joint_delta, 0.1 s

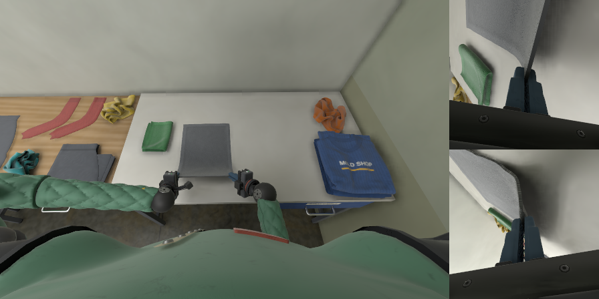R joints -28 0 -11 124 32 -51 72, 467 -30 888, 60 57 -55, -68 0 -74, 4. L joints 42 58 -106 130 -20 -75 14, 466 226 888, 74 0 -67, -67 1 -74, 3. Torso joints 931. Base. Head 0 58. Camera 124 5 1675, 53 0 -85, 0 -100 0

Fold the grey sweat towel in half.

R514492504505489468519502 L514504508506536507485498 B500500500 E500500
